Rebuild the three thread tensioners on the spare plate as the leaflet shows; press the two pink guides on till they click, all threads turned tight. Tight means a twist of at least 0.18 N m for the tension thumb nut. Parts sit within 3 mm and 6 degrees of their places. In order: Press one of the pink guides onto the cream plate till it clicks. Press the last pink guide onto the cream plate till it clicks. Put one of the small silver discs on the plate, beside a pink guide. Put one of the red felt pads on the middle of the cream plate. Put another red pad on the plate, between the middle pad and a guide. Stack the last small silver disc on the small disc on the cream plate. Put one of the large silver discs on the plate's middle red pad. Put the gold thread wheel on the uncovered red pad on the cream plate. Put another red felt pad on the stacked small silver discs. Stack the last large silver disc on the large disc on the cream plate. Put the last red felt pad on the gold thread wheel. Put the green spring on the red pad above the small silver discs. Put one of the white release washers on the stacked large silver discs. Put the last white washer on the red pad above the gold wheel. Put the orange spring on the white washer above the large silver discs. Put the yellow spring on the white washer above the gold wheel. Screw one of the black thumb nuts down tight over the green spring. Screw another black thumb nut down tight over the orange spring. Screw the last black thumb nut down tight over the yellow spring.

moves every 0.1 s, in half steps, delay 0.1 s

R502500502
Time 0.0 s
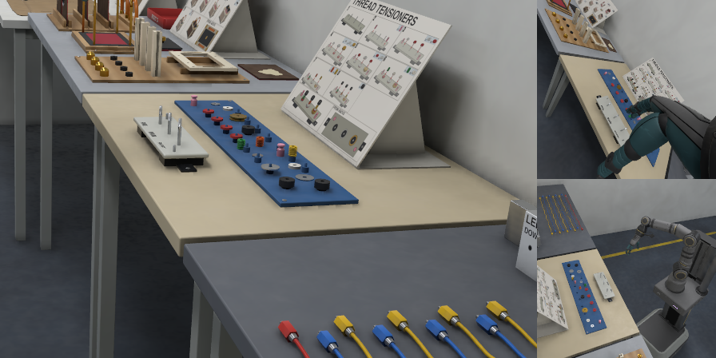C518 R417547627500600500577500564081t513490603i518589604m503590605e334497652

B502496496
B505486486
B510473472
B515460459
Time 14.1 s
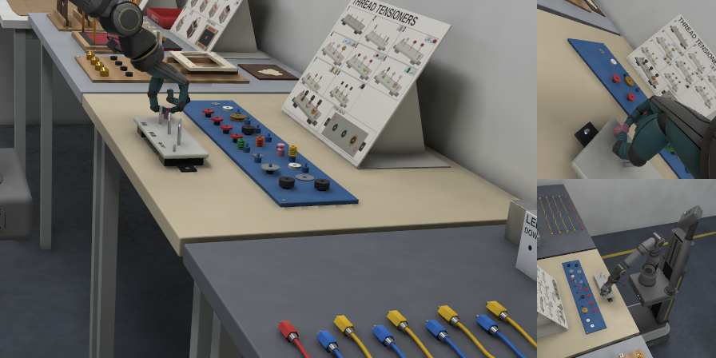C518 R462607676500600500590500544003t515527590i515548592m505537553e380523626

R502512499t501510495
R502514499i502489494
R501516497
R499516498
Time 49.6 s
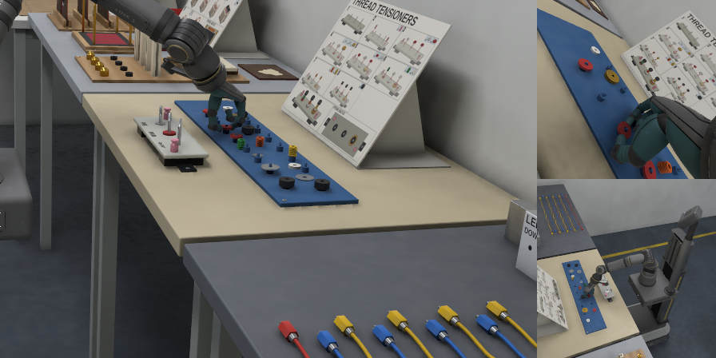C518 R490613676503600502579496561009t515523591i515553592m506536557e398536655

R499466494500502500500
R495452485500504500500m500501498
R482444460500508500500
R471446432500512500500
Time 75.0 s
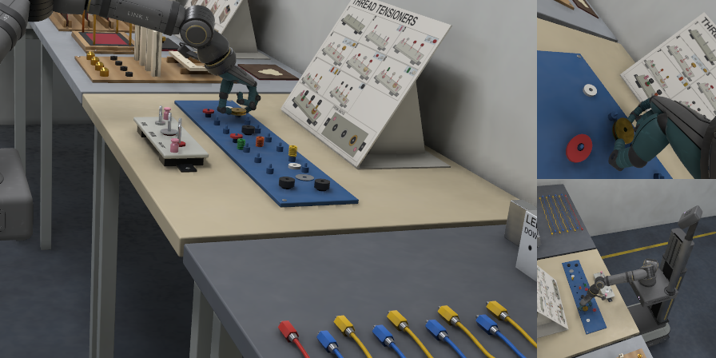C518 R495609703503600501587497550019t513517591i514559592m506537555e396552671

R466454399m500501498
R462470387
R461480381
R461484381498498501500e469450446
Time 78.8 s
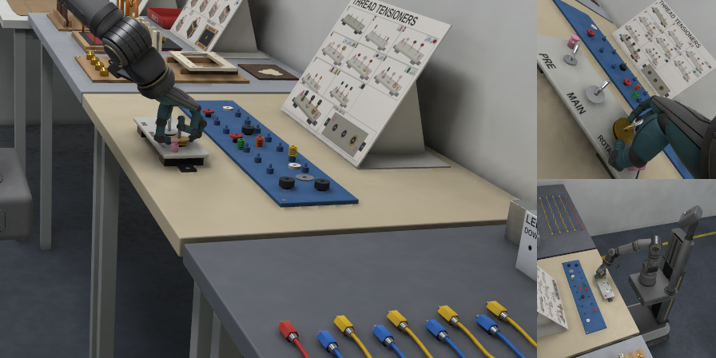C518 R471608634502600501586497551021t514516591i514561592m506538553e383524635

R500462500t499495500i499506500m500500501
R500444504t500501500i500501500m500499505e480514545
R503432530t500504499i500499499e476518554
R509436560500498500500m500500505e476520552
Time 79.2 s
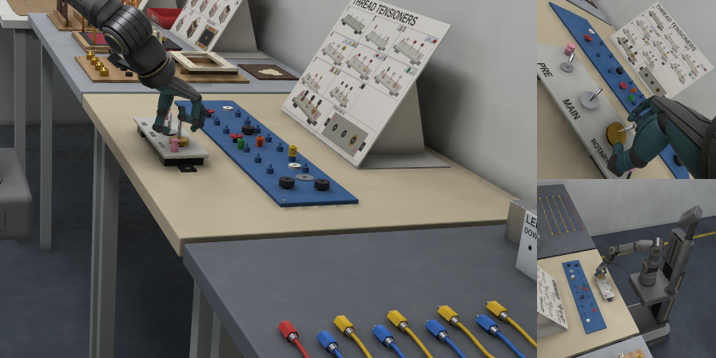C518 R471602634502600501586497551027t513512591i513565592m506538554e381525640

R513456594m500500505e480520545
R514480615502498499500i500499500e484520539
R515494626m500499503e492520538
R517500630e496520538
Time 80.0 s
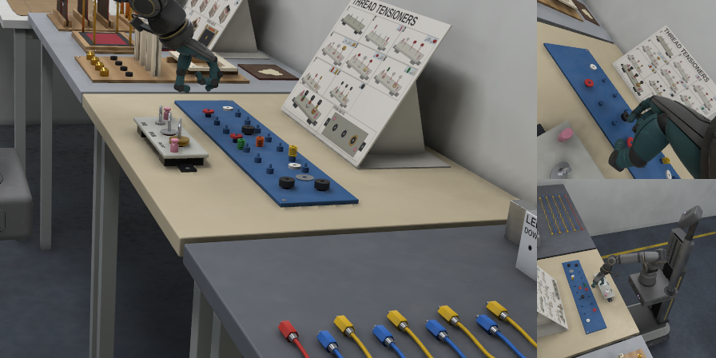C518 R476593672503600501585497552020t513517590i514562591m506536562e377534657

R516508628e516544550
R517516621e519546548
R513530594e518540540
R509538560e513530527
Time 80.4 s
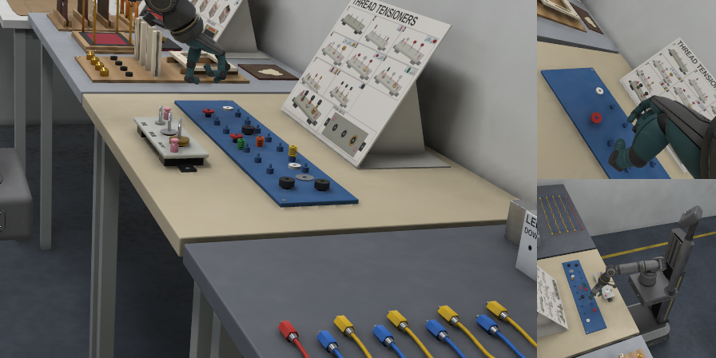C518 R479595699503600501585497553020t513517590i514562591m506536562e381544668

R505534529e507518514
R503522510502498499500e503508505
R503510501
hold
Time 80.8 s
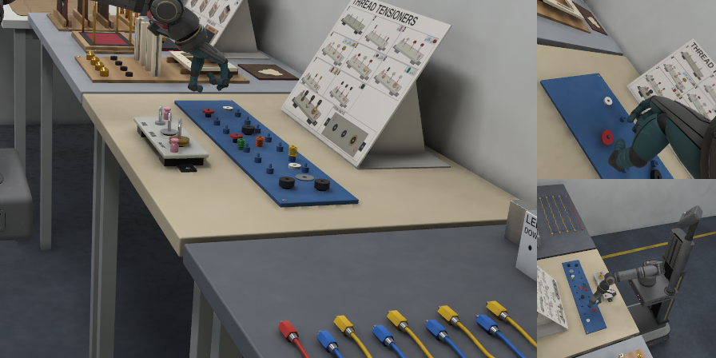C518 R479601705503600502585497553020t513517590i514562591m506536562e382546670

hold
hold
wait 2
R502512499
R502528499
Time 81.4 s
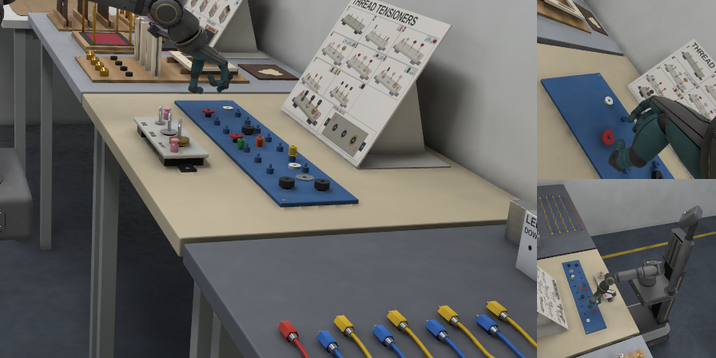C518 R479602705503600502584496553020t513517590i514562591m506536562e382546670

R502546499
R502552499
R502544499
R502528499t500502500i500497500
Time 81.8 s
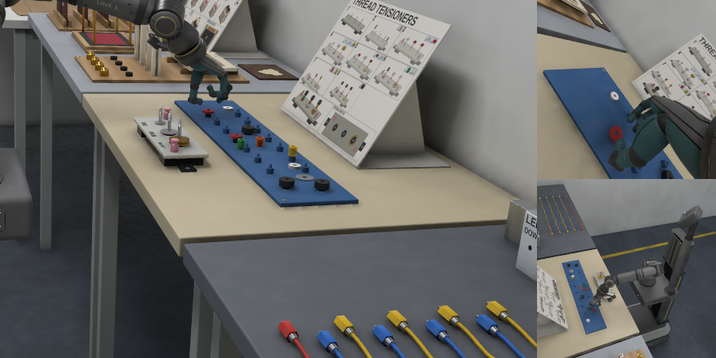C518 R480609705503600502584496553020t513517590i514562591m506536562e383547671

R502512499t501504500i501495500
R501506497
R501502497t501503500i501495500
Ri500495500
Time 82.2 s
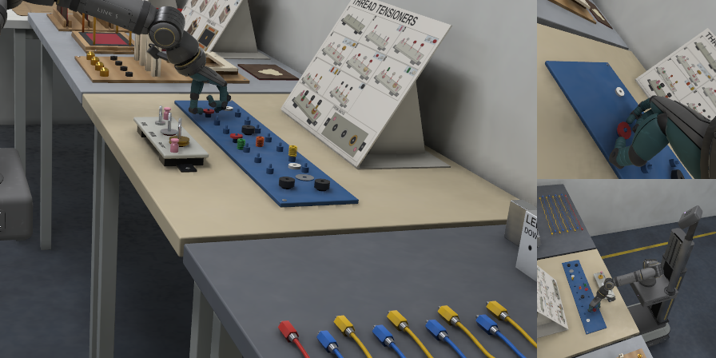C518 R480613705503600502584496553015t514520590i514558591m506536562e383548671

Rt500502500i500495500
Rt500503500i500495500
Rt499500500i500499499
Rt500502499i501497498m500500498
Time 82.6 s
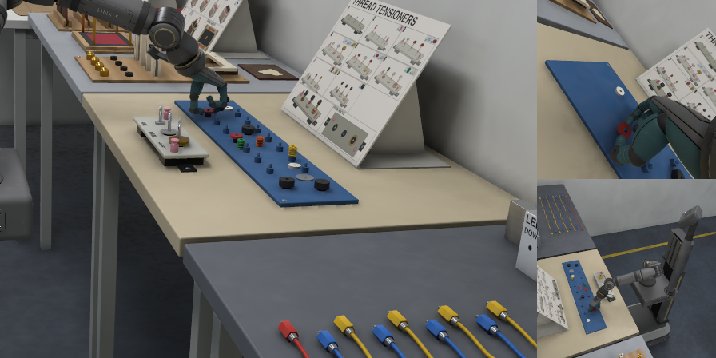C518 R480613705503600502584496553011t514522590i515553592m506536562e383548671

Rm500500497
Rt501504499i501496499
Rm500500497
hold
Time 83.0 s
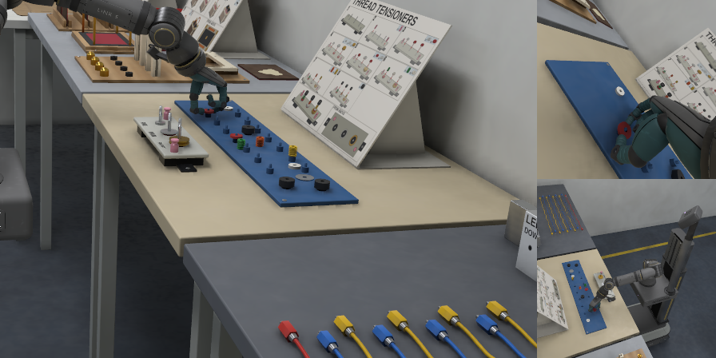C518 R480613705503600502584496553010t514523590i515553591m506536560e383548671

Ri500495498m500500497
hold
R502492499
R501484497m500501498
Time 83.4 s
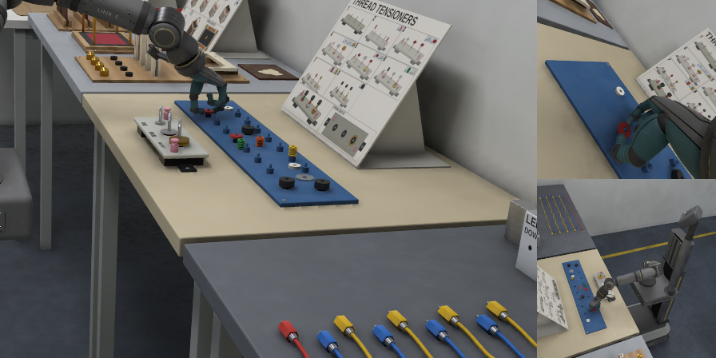C518 R480613705503600502584496553009t515523590i515553592m506536556e383548671

R495466489500504500500
R488454475500506500500
R474450446502512499500
R457456417500514500500
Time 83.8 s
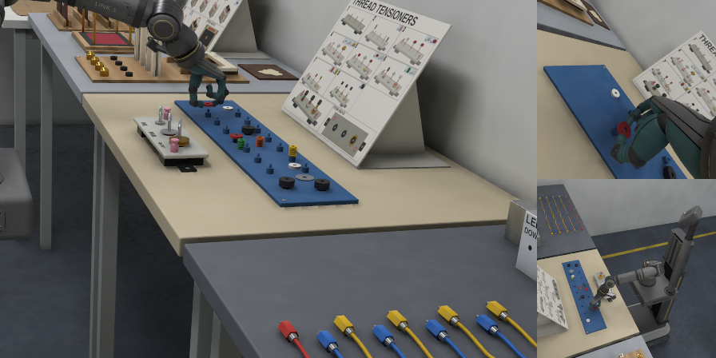C518 R479608703503600502585496552010t515523591i515553592m506537555e381546670

R445468398500516500500e430462458
R441476389498516501500e427472460
R442482386498518501500e427482465
R443486390499516503500e431492469
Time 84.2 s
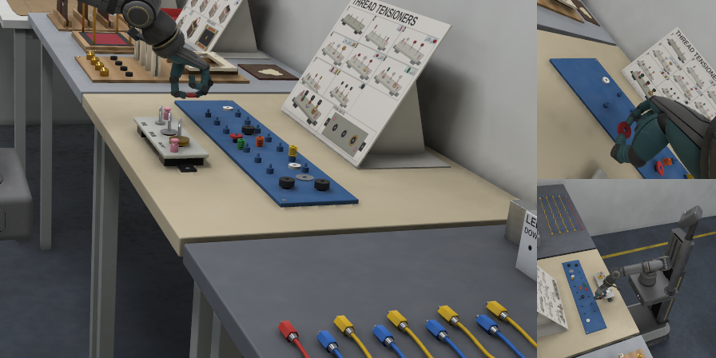C518 R470601687504600502590495544010t515523591i515553592m506537554e369540663

R452492408499514503500
R463500429499510503500
R478506455498508501500
R490510476
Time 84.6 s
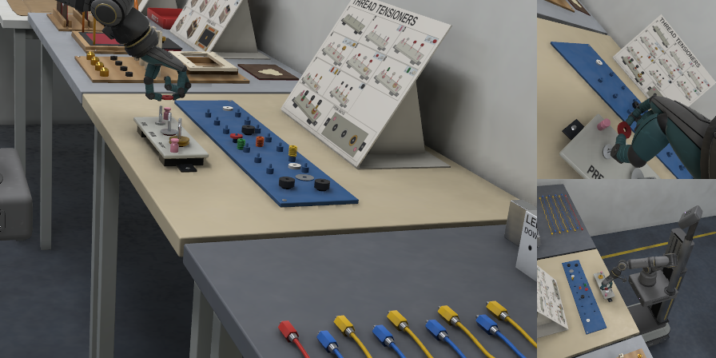C518 R460599669504600502593496535010t515523591i515553592m506537554e359539658

R497508490
hold
hold
hold
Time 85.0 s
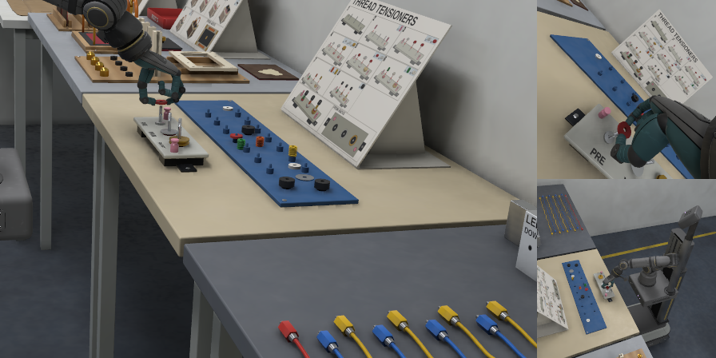C518 R459600666504600501594496534010t515523591i515553592m506537554e357539657

R502504499
R502508499
R502514499
R502518499
R502524499
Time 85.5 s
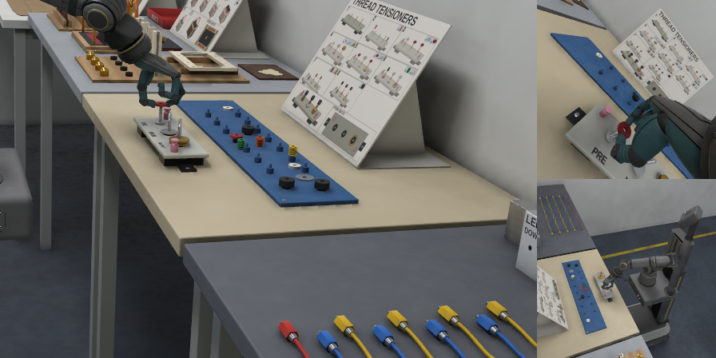C518 R459602666504600501594496534010t515523591i515553592m506537554e357539657

R502528499
R502532499e510494497
R502530499
R502522499
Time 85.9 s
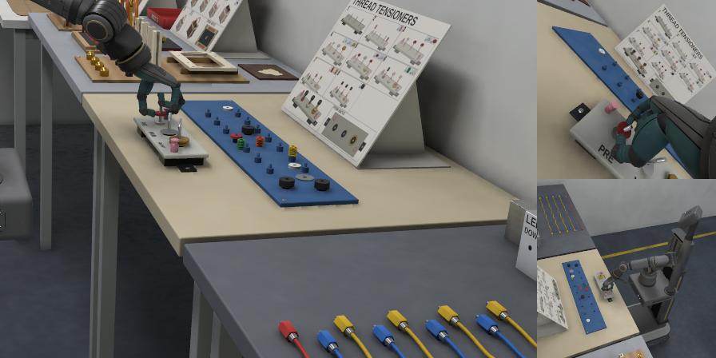C518 R459607666504600501594496534010t515523591i515553592m506537554e359537656

hold
hold
hold
Rt499502499i501497499
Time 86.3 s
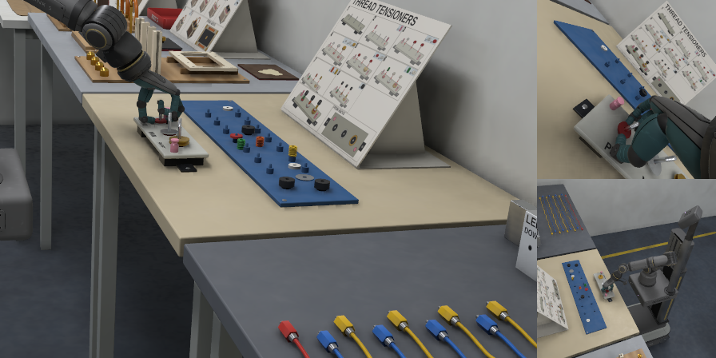C518 R459610666504600501594496534010t515523591i515553592m506537554e360537656

R501500497500502500500t500501500i500499500
Rt500499500i500501500
R502498499500500500500t500498500
R502492499t500497500i500501499
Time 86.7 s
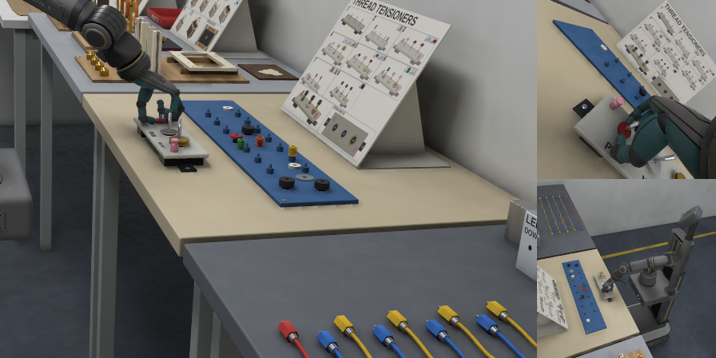C518 R459610666504600501594496533011t515523591i514555592m506537554e360537656

R502482499t500497500i500502499
R502464499t499495500i499506500m500500501
R506446495t499498500i499504500m500499504
R531442476500502500500t499494500i499508500m500500505e515498508
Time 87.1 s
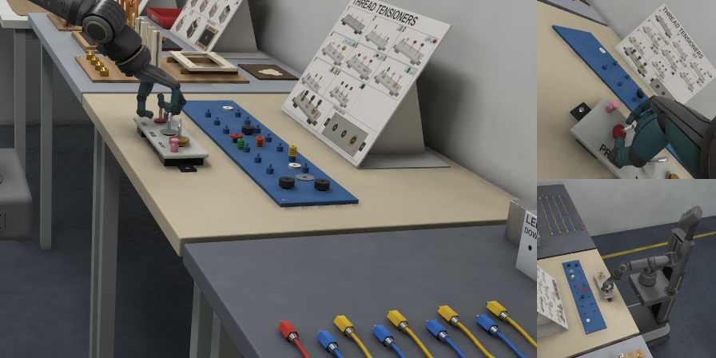C518 R459605666504600501594496533018t514518591i514559591m506537555e359537657

R559450453500506500500t499495500i499507500m500500505e552484501
R585470433501508502500m500500504e584470490
R596486424500510500500e601466475
R599496420500510500500e606468466
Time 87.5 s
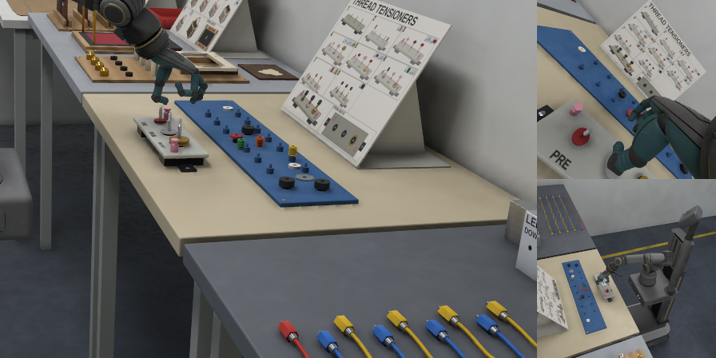C518 R470597658503600501595497530026t513513591i513566592m506537561e366535657

R601500419500510500500e605476464
R601500419500508500500e605490468
R602500421499508498500e605506477
R602498421499510498500e603520487
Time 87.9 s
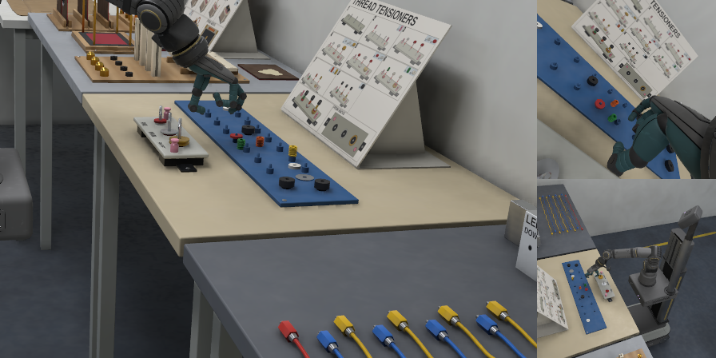C518 R488597643502600501597497525026t513513591i513566592m506537562e386531651

R602500421501510497500e605532491
R602500421501510497500
R600502422499508498500
R600508422500508500500
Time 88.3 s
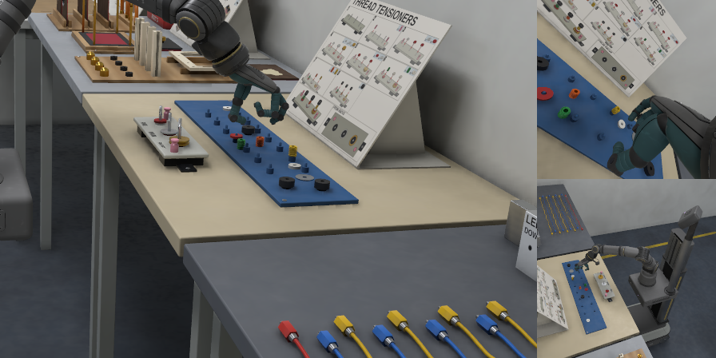C518 R506597629503600501598497519026t513513591i513566592m506537562e405536649

R594516425500510500500
R576528438502510499500e585574483
R553536458e569586508
R531532481e541570520
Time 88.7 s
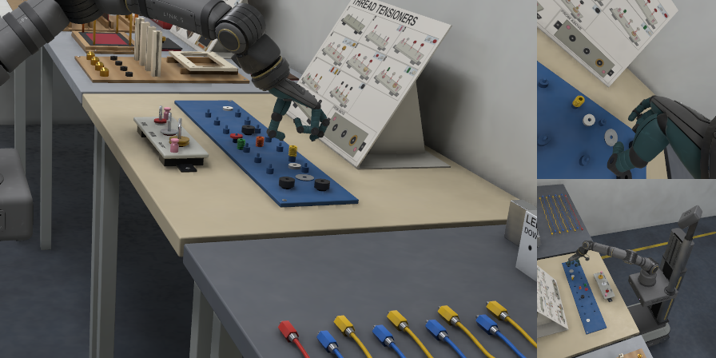C518 R522600616502600501599498513026t513513591i513566592m506537562e424547643

R514524493e520542514
hold
hold
hold
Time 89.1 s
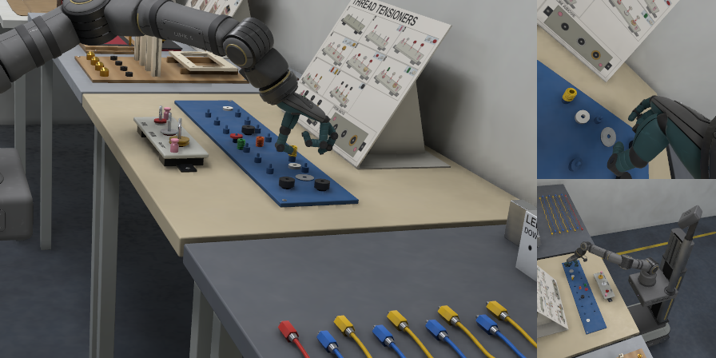C518 R525604614503600501599497513026t513513591i513566592m506537562e430557646

hold
hold
R498500501
hold
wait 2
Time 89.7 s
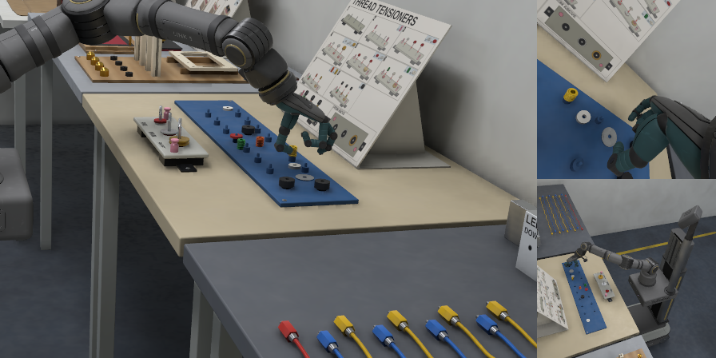C518 R525604614503600501599497513026t513513591i513566592m506537562e429557646

R502514499
R504528500
R504546500
R504552498
R502544499
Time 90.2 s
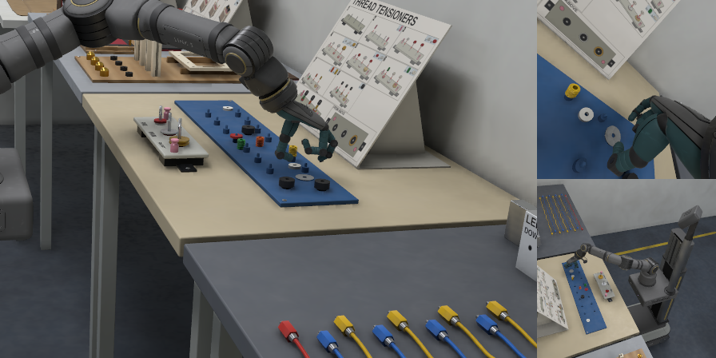C518 R525608614503600501599497513026t513513591i513566592m506537562e430558646

R502528499t500503500i500497500e505516506
R500514500t501505500i501495500
R500506500i501495500
Ri501495500
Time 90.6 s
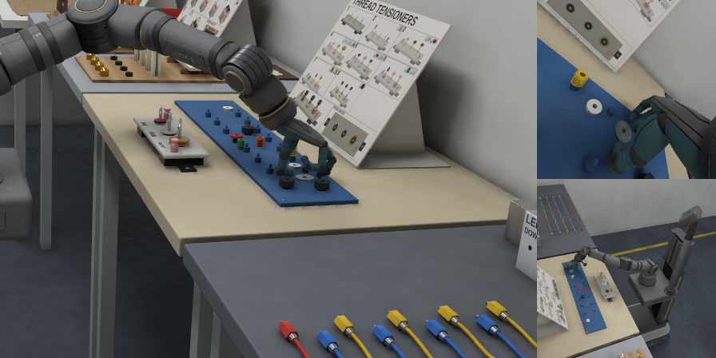C518 R525614614503600501599497513023t513515591i513564592m506537562e431561647

Ri500495500
Rt500501500i500495500
Rt500502500i500495500
Rt500504500i500495500
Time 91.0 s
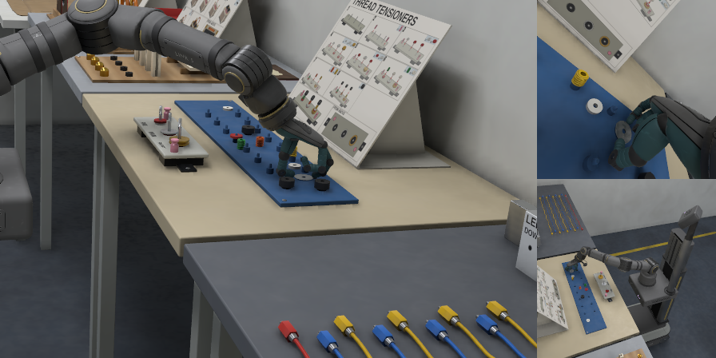C518 R525614614503600501599497513017t514517590i514558592m506537562e431561647

Rt500501500i500499499
Rt500503499i501497498m500500499
Ri501496498m500500497
hold
Rm500500497
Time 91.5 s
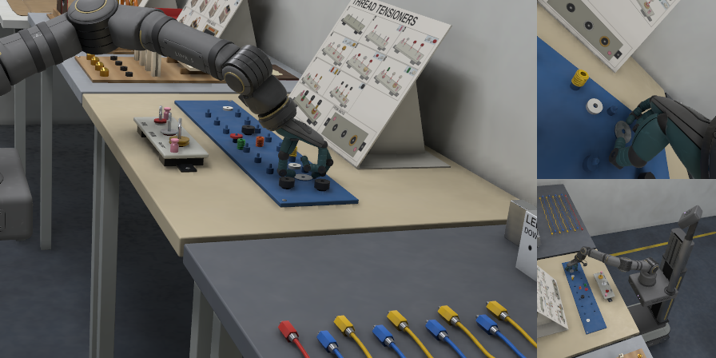C518 R525614614503600501599497513016t514519590i514558592m506537561e431561647

Rm500500497
hold
R500496500m500500497
R500490500
R499476503
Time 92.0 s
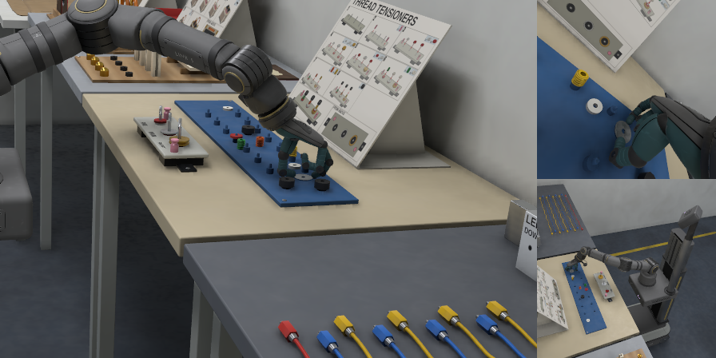C518 R525614614503600501599497513016t514519591i514558592m506537556e431561647

R495464503t500502499i501495498m500501499
R481452512
R465450519
R444456532i500495499m500500501
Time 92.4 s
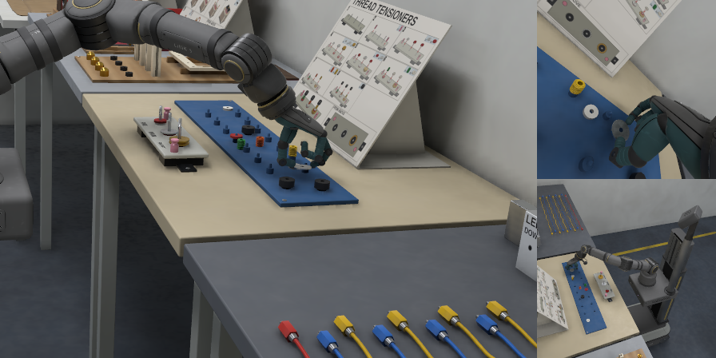C518 R523607616503600501599497513015t514519591i515557592m506538554e428557649

R429468542
R418478547t499503499
R413484550i501495498m500500499
R413488550e413474550
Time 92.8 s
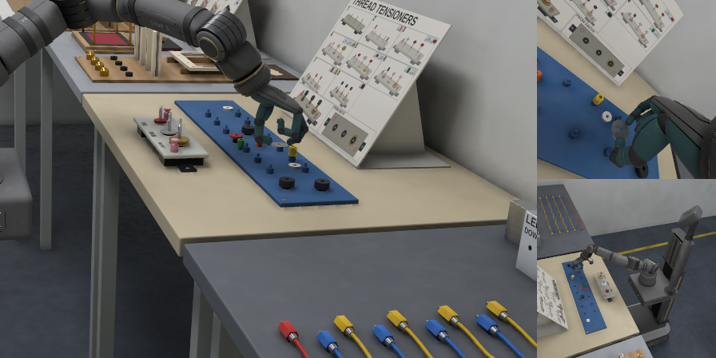C518 R512602622504600501599496513015t514519591i514556592m506537555e418551656

R414488551
R414488551
R414486551
R413488550e407500537
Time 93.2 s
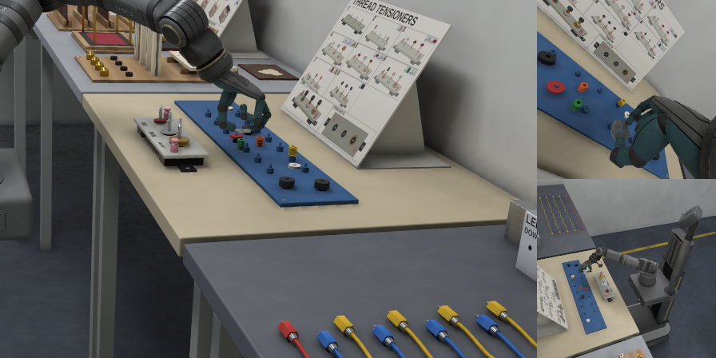C518 R496600632504600501599496513015t514520591i514556592m506537554e402546664

R415488549
R416488550
R417488550
R425492546e411532524
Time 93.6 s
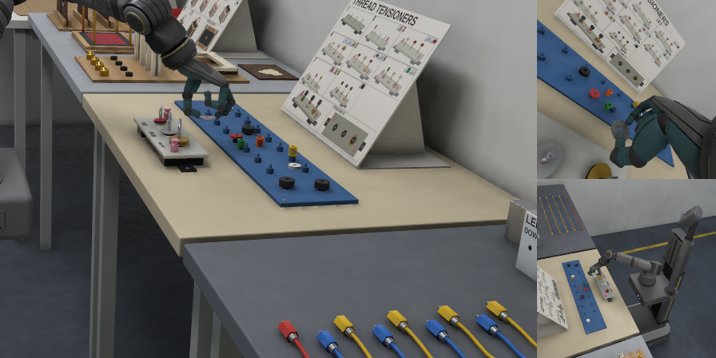C518 R480598641504600501599496513015t514520591i514556592m506537554e384547670

R434496537
R450502529
R463506520
R479508512t500502498
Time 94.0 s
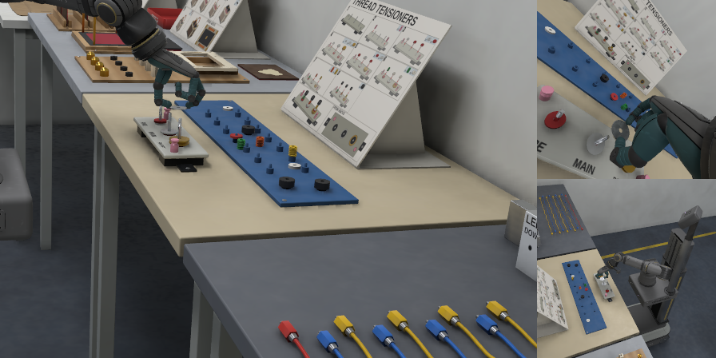C518 R468597648504600501599496513015t514520591i514556592m506537554e369552674

R490508507t500501499i500497499m500500501
Rm500500502
Rt500501499i501496498
Rm500500502
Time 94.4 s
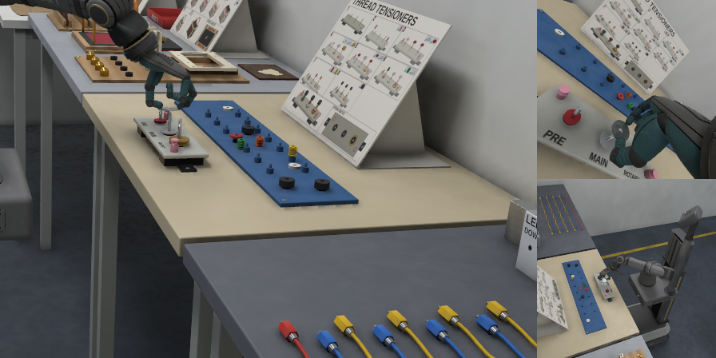C518 R464598650503600501599497513015t514520591i514557592m506537555e365553674

hold
hold
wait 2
R503500496
hold
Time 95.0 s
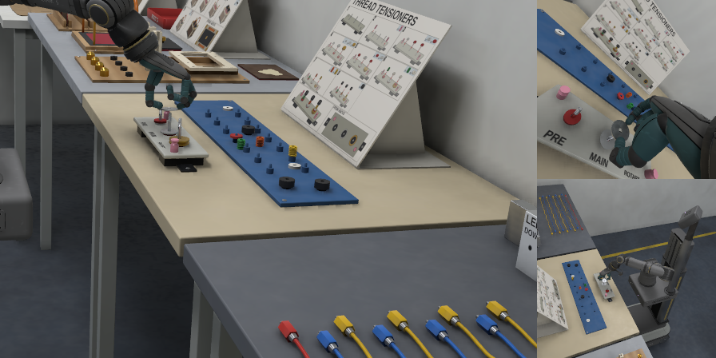C518 R465598650503600501599497513015t514519591i515556592m506537557e366553674

hold
R502500499
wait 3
R503502496
R504504494503502501500
R505508493504502503500
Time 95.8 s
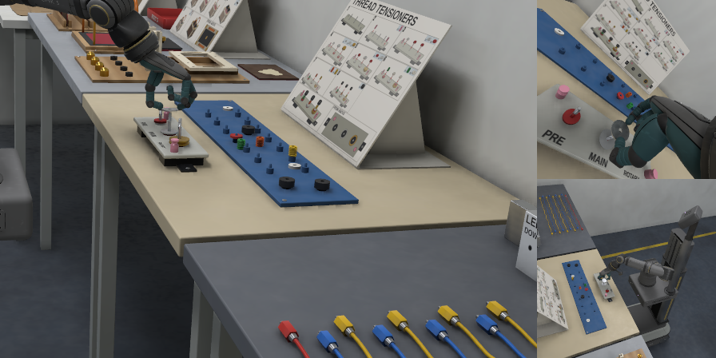C518 R465598650503600501599497513015t514519591i515556592m506537557e366553674

R505514493504500503500
R504518496
R501522497
R500522500e502506504
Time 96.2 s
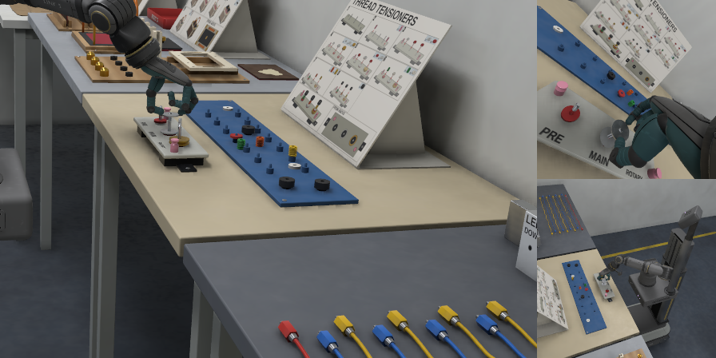C518 R465601649502600502599498512015t514519591i515556592m506537557e367552673

R502524499e503506505
R502524499
R502524499
R502522499
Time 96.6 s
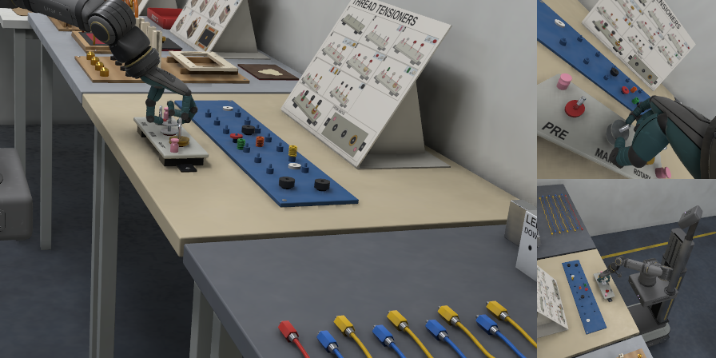C518 R465605649502600503599498512015t514519591i515556592m506537557e368552674

R502516499
R502508499
hold
hold
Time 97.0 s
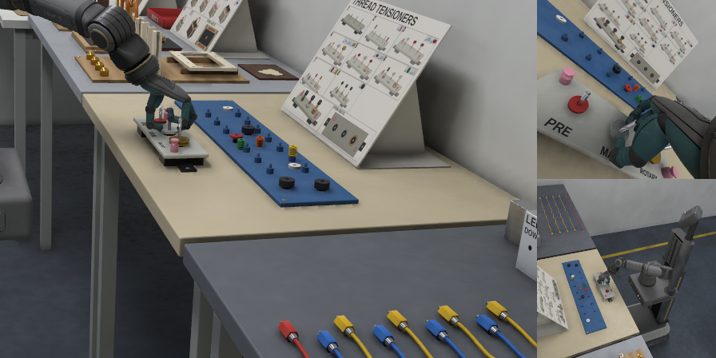C518 R465608649502600503599498512015t514519591i515556592m506537557e368552674

R502500499500502500500i500498500
Rt500501500i500499500
Rt500499500i500501500
R502498499t500498500
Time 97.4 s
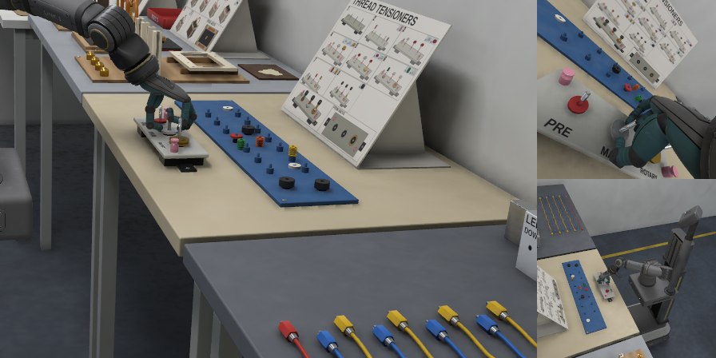C518 R465608649502600503599498512015t514519591i515556592m506537557e368552674

R502492499500498500500t500497500i500503500
R502484499t499494500i499508500m500500502
R502466499t499496500m500499504
R506452499t500501499i499502499m500499504e502500499
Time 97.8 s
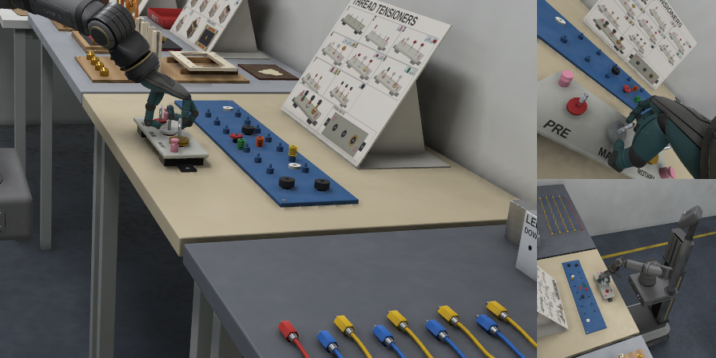C518 R465606649502600502599498512022t513514591i514562592m506537558e368552673

R529446508500494500500e521492498
R556450519500488500500m500500502e548482494
R582468531499482498500e571474490
R596486537499480498500e583478488
